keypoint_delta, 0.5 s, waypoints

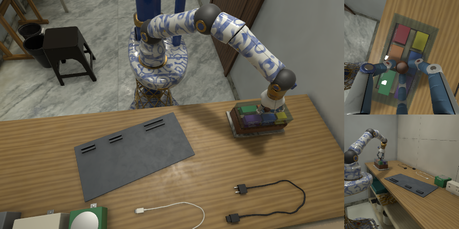R 480 682 443, 32 93 16, -2 17 -99, 31, tips 0 -23 146, 20 13 146, -20 14 147. Base. Camera 1610, 5 87 50, 100 -6 0

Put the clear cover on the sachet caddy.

R476452506508500496505497479t500493501i506501500m495501500 B500500500
